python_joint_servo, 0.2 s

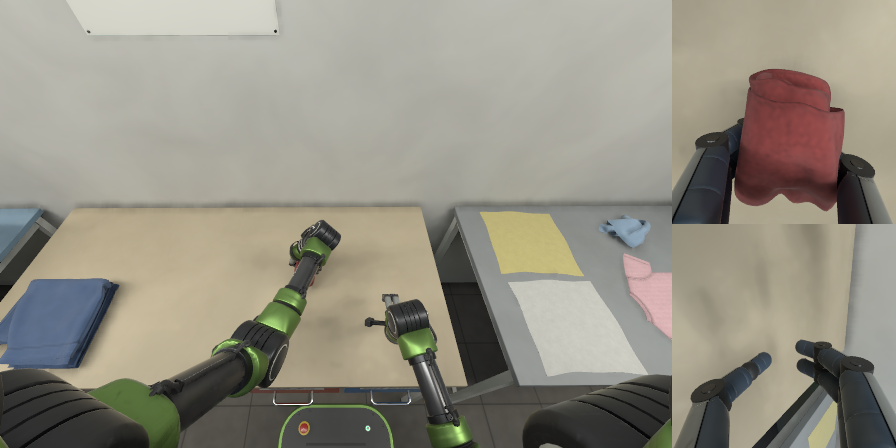R joints -14 -20 117 -1 -92 14, 435 -162 869, 71 0 -71, 71 0 71, 26, tips 0 -22 146, 12 21 147, -12 21 147. L joints -21 22 66 -39 -96 -74, 587 101 837, 7 -2 -100, 9 100 -1, 23, tips 0 20 146, 12 -20 147, -12 -19 147. Torso joints 697. Base. Head 0 52. Camera 109 -1 1697, 62 0 -78, 0 -100 0
right.servo_j([-0.238, -0.347, 2.037, -0.025, -1.602, 0.236])
right.gripper.move(0.026)
right.move_thumb(0.000, -0.022, 0.146)
right.move_index(0.012, 0.021, 0.147)
right.move_middle(-0.012, 0.021, 0.147)
left.servo_j([-0.367, 0.389, 1.159, -0.681, -1.674, -1.298])
left.gripper.move(0.023)
left.move_thumb(0.000, 0.020, 0.146)
left.move_index(0.012, -0.020, 0.147)
left.move_middle(-0.012, -0.019, 0.147)
torso.move(0.697)
base.move(0.000, 0.000, 0.000)
head.move(0.001, 0.900)

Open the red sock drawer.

right.move_index(0.012, 0.022, 0.147)
left.servo_j([-0.367, 0.390, 1.158, -0.681, -1.674, -1.298])
left.gripper.move(0.021)
left.move_thumb(0.000, 0.019, 0.145)
left.move_index(0.012, -0.019, 0.147)
left.move_middle(-0.012, -0.019, 0.146)
base.move(-0.005, 0.002, -0.001)
head.move(0.004, 0.901)
